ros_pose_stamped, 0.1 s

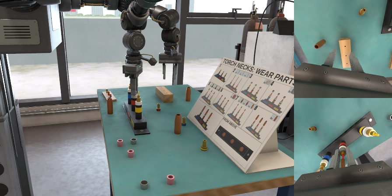R 421 -7 123, 0 0 -100, -43 -90 0, 20. L 640 180 132, 1 0 -100, -94 33 -1, 42. Base. Camera 240 -972 414, 23 92 -31, 97 -24 1
right_pose: {position: {x: 0.4206, y: -0.0074, z: 0.1228}, orientation: {x: 0.975, y: -0.223, z: 0.002, w: 0.001}}
right_gripper: {position: 0.0197}
left_pose: {position: {x: 0.6400, y: 0.1798, z: 0.1324}, orientation: {x: -0.578, y: 0.816, z: -0.003, w: 0.002}}
left_gripper: {position: 0.0416}
base: {forward: 0.0000, left: 0.0000, turn_left: 0.000}

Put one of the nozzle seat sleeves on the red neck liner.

right_pose: {position: {x: 0.4208, y: -0.0074, z: 0.1216}, orientation: {x: 0.975, y: -0.223, z: 0.002, w: 0.001}}
right_gripper: {position: 0.0417}
left_pose: {position: {x: 0.6402, y: 0.1797, z: 0.1323}, orientation: {x: -0.578, y: 0.816, z: -0.003, w: 0.002}}
